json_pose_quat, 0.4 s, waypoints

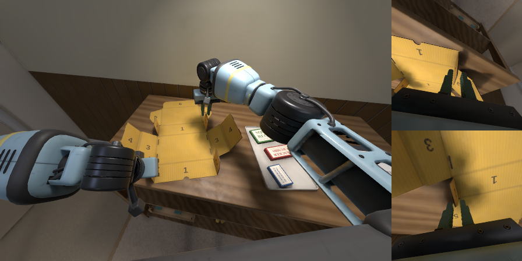R 696 -118 86, 8 -1 -100, -2 100 -1, 18. L 418 124 86, 44 0 -90, 0 100 0, 18. Base. Head -7 46. Camera 197 -10 482, 69 -8 -72, -12 -99 0
{"right": {"position": [0.696, -0.118, 0.086], "rotation": [0.041, -0.008, 0.999, -0.003], "gripper": 0.018}, "left": {"position": [0.418, 0.124, 0.086], "rotation": [0.225, 0.000, 0.974, -0.002], "gripper": 0.018}, "base": [0.000, 0.000, 0.000], "head": [-0.119, 0.799]}

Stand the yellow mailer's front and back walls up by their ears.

{"right": {"position": [0.698, -0.119, 0.061]}, "left": {"position": [0.429, 0.122, 0.063]}}
